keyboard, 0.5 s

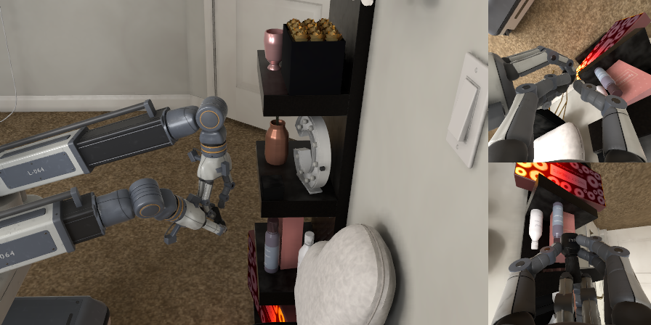R -66 761 996, 57 66 49, -66 0 75, 19, tips 0 -19 145, 12 17 146, -12 18 145. L -65 713 1010, 2 100 -3, 68 1 74, 14, tips 0 14 144, 12 -6 143, -12 -27 148. Camera 967, 0 50 86, 100 0 0

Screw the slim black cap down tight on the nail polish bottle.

R> x15 L> a1 s1 q8 z13 thumb 0 2 0 index 0 0 1 middle 0 7 0
